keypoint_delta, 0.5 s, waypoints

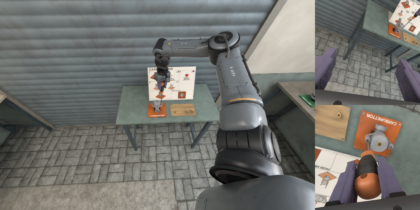R 32 577 612, 1 100 0, -87 1 -49, 33. L -453 364 -135, 12 53 84, 95 -30 4, 94. Base. Head -65 52. Camera 862, 0 79 62, 100 0 0

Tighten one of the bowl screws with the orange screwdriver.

R501494500480500509517499493 L500500500 B500500500 E501500
